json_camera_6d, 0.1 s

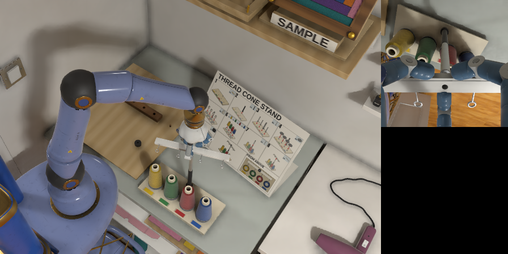R 6 71 1409, -3 58 81, 71 59 -39, 26, tips 0 -21 132, 16 8 131, -21 12 132. Base. Camera 1439, 4 -59 -80
{"arm": {"position": [0.006, 0.071, 1.409], "rotation": [0.706, -0.560, 0.433, 0.707, 0.587, -0.394], "gripper": 0.026, "thumb": [0.000, -0.021, 0.132], "index": [0.016, 0.008, 0.131], "middle": [-0.021, 0.012, 0.132]}, "base": [0.000, 0.000, 0.000]}

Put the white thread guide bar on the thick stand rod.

{"arm": {"position": [0.006, 0.075, 1.414], "rotation": [0.706, -0.561, 0.432, 0.707, 0.587, -0.394], "gripper": 0.011, "thumb": [0.000, -0.020, 0.131], "index": [0.012, 0.008, 0.129], "middle": [-0.015, 0.008, 0.129]}, "base": [0.000, 0.000, 0.000]}
